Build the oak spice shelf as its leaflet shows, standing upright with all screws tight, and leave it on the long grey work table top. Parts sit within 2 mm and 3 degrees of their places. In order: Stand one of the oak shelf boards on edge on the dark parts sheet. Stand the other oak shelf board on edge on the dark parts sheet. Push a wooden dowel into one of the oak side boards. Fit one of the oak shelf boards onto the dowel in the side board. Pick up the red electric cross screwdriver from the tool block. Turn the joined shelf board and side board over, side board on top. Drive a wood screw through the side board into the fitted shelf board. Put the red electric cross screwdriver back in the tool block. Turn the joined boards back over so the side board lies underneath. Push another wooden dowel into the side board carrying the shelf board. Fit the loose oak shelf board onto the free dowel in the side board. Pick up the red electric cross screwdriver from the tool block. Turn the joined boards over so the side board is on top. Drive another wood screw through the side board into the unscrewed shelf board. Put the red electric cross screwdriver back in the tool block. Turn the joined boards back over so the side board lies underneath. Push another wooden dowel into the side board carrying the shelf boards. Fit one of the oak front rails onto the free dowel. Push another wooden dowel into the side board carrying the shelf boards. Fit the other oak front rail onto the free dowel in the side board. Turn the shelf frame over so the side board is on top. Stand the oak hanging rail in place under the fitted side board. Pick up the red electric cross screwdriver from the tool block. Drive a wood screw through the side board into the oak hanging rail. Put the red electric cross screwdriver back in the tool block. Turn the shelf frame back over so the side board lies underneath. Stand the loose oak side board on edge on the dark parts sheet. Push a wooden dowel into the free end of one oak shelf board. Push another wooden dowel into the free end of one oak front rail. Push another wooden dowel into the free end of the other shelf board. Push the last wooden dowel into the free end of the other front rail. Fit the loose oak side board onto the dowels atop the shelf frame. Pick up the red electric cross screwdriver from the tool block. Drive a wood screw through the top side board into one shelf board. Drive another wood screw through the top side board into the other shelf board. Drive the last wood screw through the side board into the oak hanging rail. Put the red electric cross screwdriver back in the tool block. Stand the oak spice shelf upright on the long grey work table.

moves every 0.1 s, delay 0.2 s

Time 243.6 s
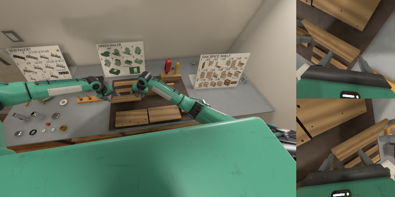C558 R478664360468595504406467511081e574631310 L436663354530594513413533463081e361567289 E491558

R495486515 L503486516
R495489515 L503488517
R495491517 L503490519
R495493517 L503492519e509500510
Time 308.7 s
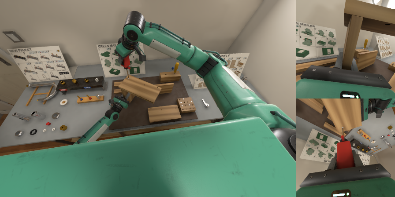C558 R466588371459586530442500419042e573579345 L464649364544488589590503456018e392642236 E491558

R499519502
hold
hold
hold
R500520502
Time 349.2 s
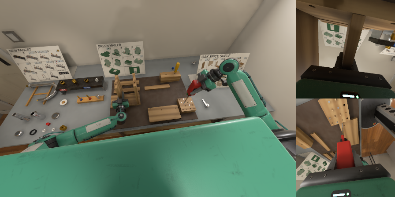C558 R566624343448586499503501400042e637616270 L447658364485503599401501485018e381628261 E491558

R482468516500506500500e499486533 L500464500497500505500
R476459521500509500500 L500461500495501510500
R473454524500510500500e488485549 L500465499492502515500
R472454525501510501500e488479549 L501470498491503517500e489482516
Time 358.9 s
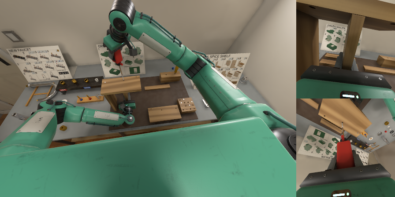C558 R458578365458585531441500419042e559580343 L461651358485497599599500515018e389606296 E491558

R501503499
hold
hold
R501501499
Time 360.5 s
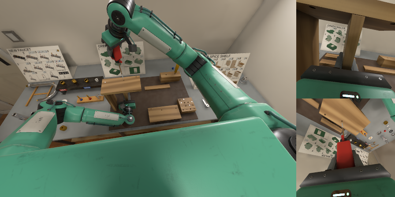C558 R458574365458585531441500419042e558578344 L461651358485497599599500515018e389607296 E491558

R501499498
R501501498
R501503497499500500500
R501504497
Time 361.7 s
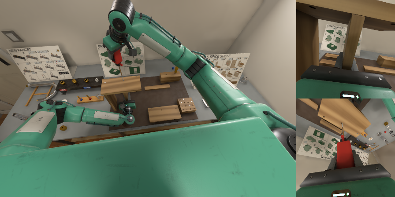C558 R457578365458586530441500419042e559581343 L461651358485497599599500515018e389607296 E491558

hold
hold
R502499499
hold
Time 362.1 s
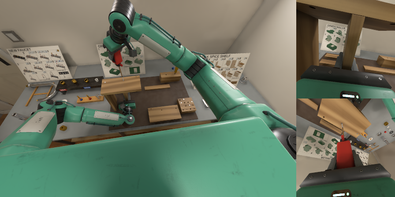C558 R457579365458586530441500419042e559581343 L461651358485497599599500515018e389607296 E491558

R502501499
R501501498
R501501498
hold
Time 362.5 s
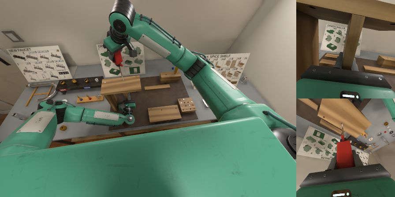C558 R457579365458586530441500419042e559581343 L461651358485497599599500515018e389607296 E491558

hold
hold
R502499499
R502500499
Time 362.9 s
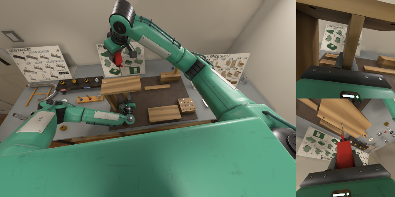C558 R457580365458586530441500419042e559582343 L461651358485497599599499515018e389607296 E491558

R501501498
R501502498
R501503498
R501503499
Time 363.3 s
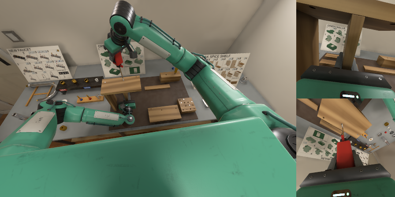C558 R457581365458586530441500419042e559582343 L461651358485497599599500515018e389607296 E491558

R501503499
R502503499
R501504498
R501506499
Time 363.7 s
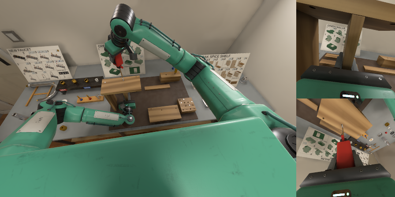C558 R457583365458586531441500419042e560583343 L461651358485497599599499515018e389607296 E491558

R501507499
R501509500
hold
R500510500
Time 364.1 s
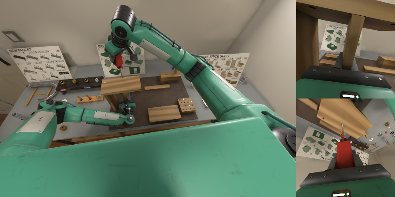C558 R457583365458585531441500419042e560584343 L461651359485497599599499515018e389607297 E491558

hold
hold
hold
hold
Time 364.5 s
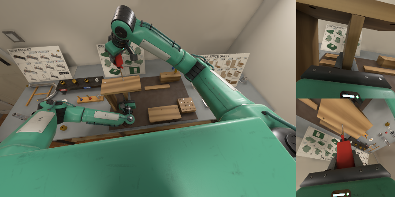C558 R457583366458585531441501419042e560584343 L460651359485497599599499515018e389607297 E491558

hold
hold
R500508499
R500508499
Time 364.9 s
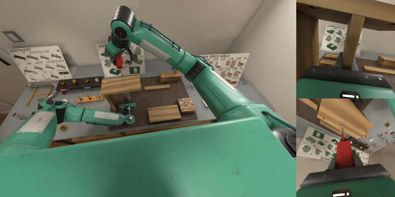C558 R457583366458585531441501419042e560584343 L461651359485497599599499515018e389607297 E491558

hold
hold
R500508499
hold
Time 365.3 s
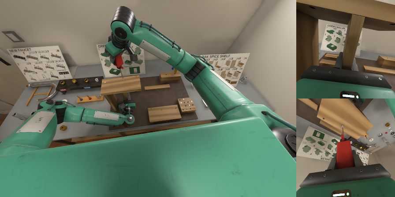C558 R457584365458585531441501419042e560584343 L461651359485497599599499515018e389607297 E491558

hold
hold
R500508500
R500509500
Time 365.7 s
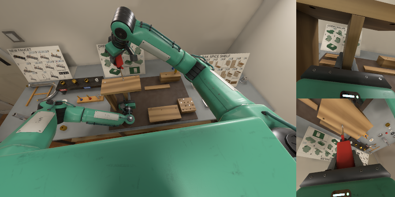C558 R457584365458585531441501419042e560584343 L461651359485497599599499515018e389607297 E491558

R500511500
R500513499
R500514500
R500515500
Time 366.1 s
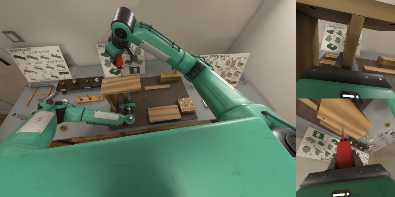C558 R457584366458585531441501419042e560584343 L460651359485496599599499515018e389607297 E491558

hold
hold
R500515501
hold
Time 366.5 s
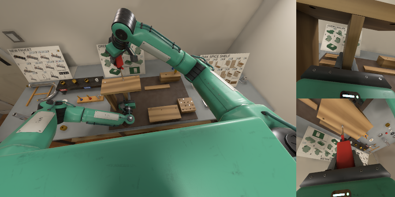C558 R457585366458585532442501419042e560585343 L460651359485496599599499515018e389607297 E491558

hold
R500515501
hold
hold
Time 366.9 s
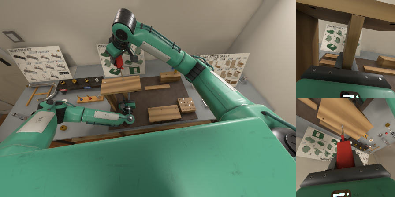C558 R457585366458585531442501419042e560585343 L460651359485496599599499515018e389607297 E491558

R500515500
hold
hold
R500515501
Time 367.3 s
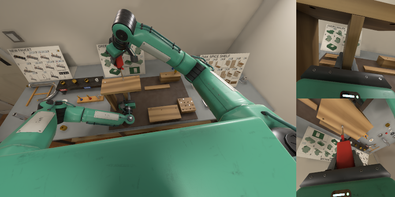C558 R457585366458585531442501419042e560585343 L460651359485496599599499515018e389607297 E491558

hold
hold
R499515501
hold
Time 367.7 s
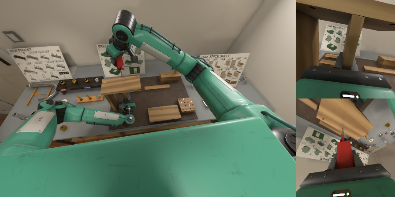C558 R457586366458585531442501419042e561586343 L460651359485496599599499515018e389607297 E491558

hold
R500515500
hold
hold
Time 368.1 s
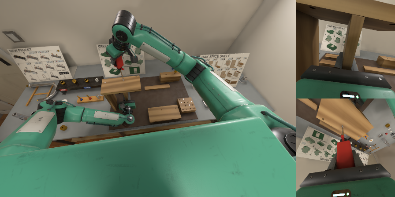C558 R457586366458585531442501419042e560586343 L460651359485496599599499515018e389607297 E491558

R500515501
hold
hold
R500515501
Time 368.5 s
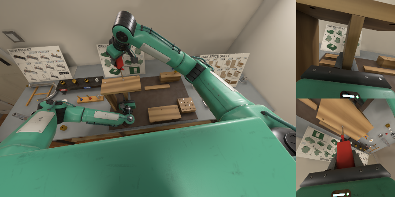C558 R457586366458585531442501419042e561586343 L460651359485496599599499515018e389607297 E491558

hold
hold
R500515501
hold
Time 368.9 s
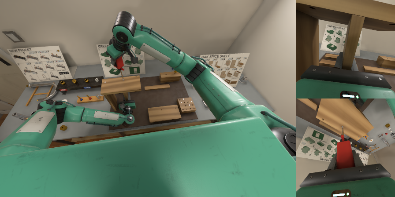C558 R457587366458585531442501418042e561586343 L460651359485496599599499515018e389607297 E491558

hold
R500515500
hold
R500515501
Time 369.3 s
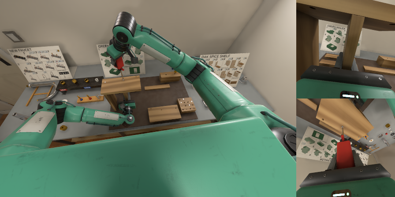C558 R457587366458585531442501419042e561586343 L460651359486496599599499514018e389607297 E491558

hold
R500515501
hold
R500515501
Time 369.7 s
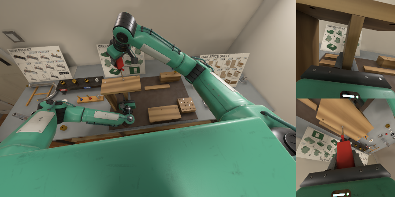C558 R457587366457585531442501418042e561586342 L460651359486496599599499514018e389607297 E491558

R500515501
R500515501
hold
R500516501
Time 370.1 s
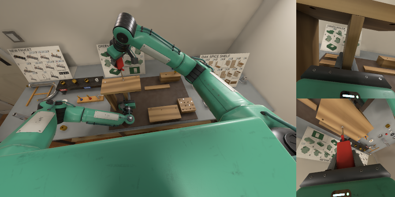C558 R457588366457585531442501418042e561587342 L460651359486496599599499514018e389607297 E491558

hold
hold
R500516501
hold
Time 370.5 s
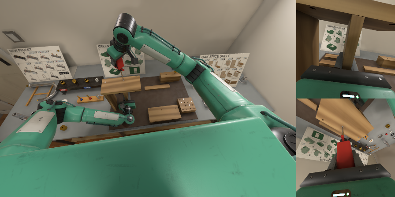C558 R457588366457585531442501418042e561587342 L460651359486496599599499514018e389607297 E491558

R500516501
hold
R500516501
R500517501
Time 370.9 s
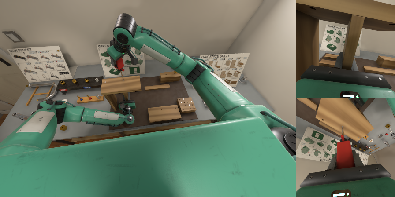C558 R457588366457585531442501418042e561587342 L460651359486496599599499514018e389606297 E491558

hold
hold
R500517501
hold
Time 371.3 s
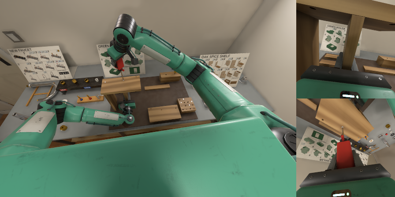C558 R457588366457585531442501418042e561587342 L460651359486496599599499514018e389606297 E491558

R500517501
hold
hold
R500517501
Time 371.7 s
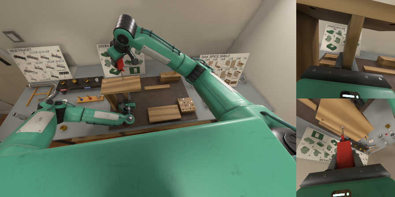C558 R457589366457585531443501418042e561587342 L460651359486496599599499514018e389606297 E491558

hold
hold
R500518501
hold
R500519501
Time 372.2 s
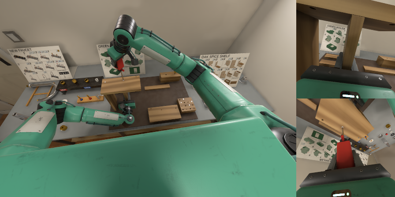C558 R457589366457585531442501418042e561587342 L460651359486496599599499514018e389606297 E491558

hold
R500520501
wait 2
R500516501
R500511501
R501504500
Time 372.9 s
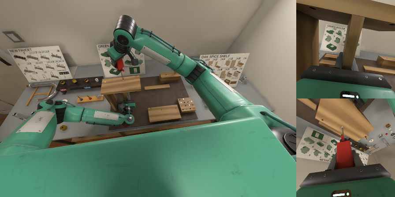C558 R457589366457585532442501418042e561588342 L460651359486496599599499514018e389606297 E491558

R502494500
R503484500499503500500
R507476501499503500500
R520487510500505500500
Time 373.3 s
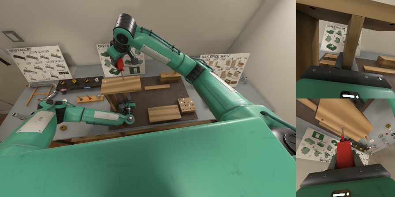C558 R458588365458585531441500419042e561587342 L461651358486496599599500514018e389606296 E491558

R534505522500509500500
R545519530500512500500e537510495
R549523533500514500500e539511493
R549524534500514500500e539514490
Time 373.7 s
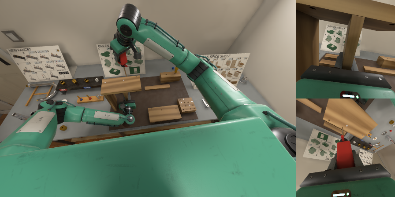C558 R465584370461586534435500424042e566585342 L461651358485496599599499515018e390607296 E491558

R548526533500514500500e535513489 L500498499
R548525533501515500500 L500489499
R549525532501515500500 L501477499499500500500
R549524532500514500500 L501465499499500495500
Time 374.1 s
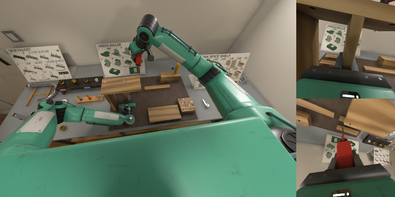C558 R485595385468586540421499439042e581590338 L461651358485496599599500515018e389606296 E491558

R549524531500514500500 L500463498498500489500e487483502
R548524531500514500500 L499467498496499484500
R548524532500514500500 L499473498495499480500
R548524532501514500500 L500478498495498479500
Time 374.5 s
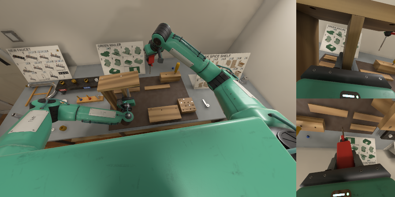C558 R506606400477586546410499457042e594594333 L461640357485502599598490515018e384601296 E491558

R548524532501514499500e513502493 L499481497496498479500
R549524532500513499500e511499495 L500485496496497479500
R545523529500510500500 L499489495496496480500
R531522519501506500500 L499493495496495480500
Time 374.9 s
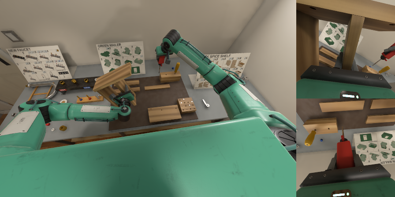C558 R526617414488586550403500477042e601596328 L461631357486516598589458520018e379600292 E491558

R515518508 L499495495496495480500e496505493
R504512501 L498498494497494479500e497505493
R500507498 L498499494498493479500
L499500493498492480500
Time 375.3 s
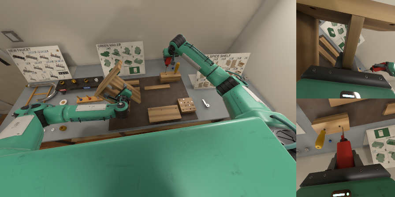C558 R540627424493586551401500487042e604597326 L460629356487529595568433530018e376602288 E491558

R499499498 L499500493498492480500
L499500494499492480500
L499500494500491480500
L498499494501491480500e501511490
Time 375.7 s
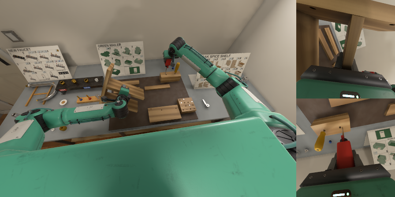C558 R540630424493586551401500487042e604598326 L460630354487537592536416539018e376607283 E491558

L499499494502491480500e501510490
L499499495502491480500e502511489
L499499494503490480500e503513488
L499498494503490480500e503513487
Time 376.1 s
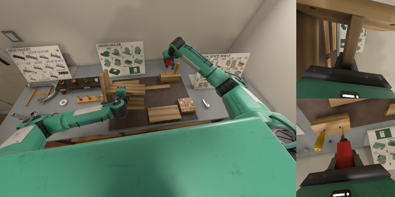C558 R540630424493586551401500487042e604598326 L459631353488541591501409541018e376613278 E491558

L499498495504491479500e503512487
L499498495505491479500
L499499495506491480500
L500498495507491480500
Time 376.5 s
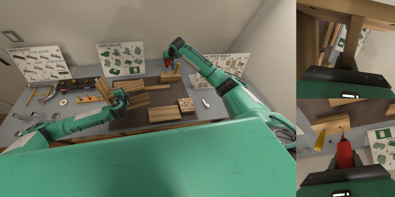C558 R540630424493586551401500487042e604598326 L458631352488540591465413534018e378619271 E491558

L500498496508492479500
L500499496508492479500e504511485
L500501497509493479500
L500504498510493479500
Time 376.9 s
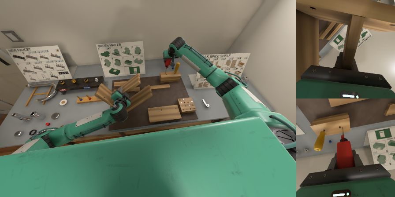C558 R540630424493586551401500487042e604598326 L458632351488535593435426519018e380626264 E491558

L500508497510494479500
L500510497510495479500
L500514497511495479500e507511481
L500517497512496479500e508511482
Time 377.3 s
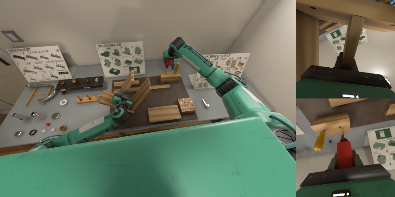C558 R540630424493586551401500487042e604598326 L458635351487525596414449502018e383631255 E491558

L501520497512497480500e509511482
L500522497511498481500e510510484
L500523498510498483500e511509488
L500523498507499489500
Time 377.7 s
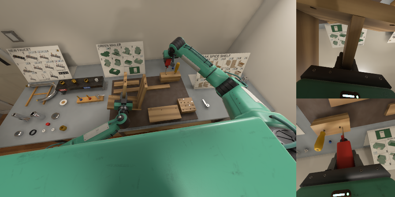C558 R540630424493586551401500487042e604598326 L458642351487511598403479489018e387636247 E491558

L500521498503500494500
L500516498501500497500
L500511498
L500507498
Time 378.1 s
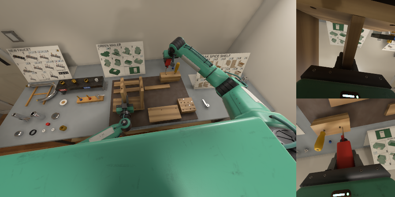C558 R540630424493586551401500487042e604598326 L458653351487504599401496487018e390640242 E491558

L500504498
L500503498
L501503498
hold
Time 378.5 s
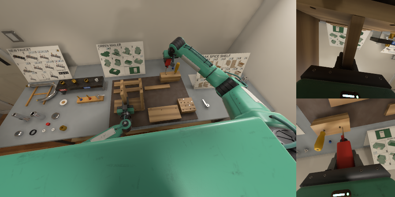C558 R540630425493586551401500487042e604598326 L458657351486504599401499486018e392640242 E491558

hold
hold
R503499500
R505501502
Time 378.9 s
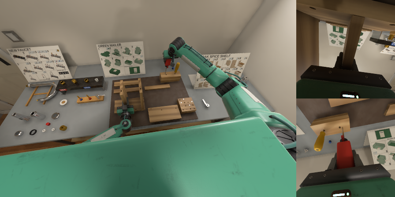C558 R540630425493586551401500487042e604598326 L458658351486504599401501486018e392640242 E491558

R507503503
R508504504501500501500
R507505503
R505506502
